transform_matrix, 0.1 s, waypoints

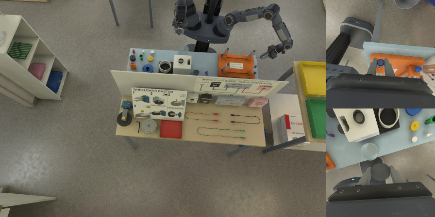R 390 -209 282, 0 0 -100, 0 -100 0, 52. L 272 554 73, 11 -54 -84, 98 21 0, 20. Base. Camera 1554 12 1570, -34 -11 -93, -29 96 -1
right matrix: 1.000 -0.003 -0.001 0.390 -0.003 -1.000 0.003 -0.209 -0.001 -0.003 -1.000 0.282; gripper: 0.052
left matrix: -0.175 0.978 0.113 0.272 0.818 0.208 -0.537 0.554 -0.548 -0.001 -0.836 0.073; gripper: 0.020
base: 0.000 0.000 0.000

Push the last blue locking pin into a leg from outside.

right matrix: 1.000 -0.003 0.000 0.390 -0.003 -1.000 0.005 -0.210 0.000 -0.005 -1.000 0.282; gripper: 0.042
left matrix: -0.175 0.978 0.115 0.273 0.817 0.210 -0.537 0.550 -0.550 0.000 -0.835 0.068; gripper: 0.000
base: 0.000 0.001 -0.001
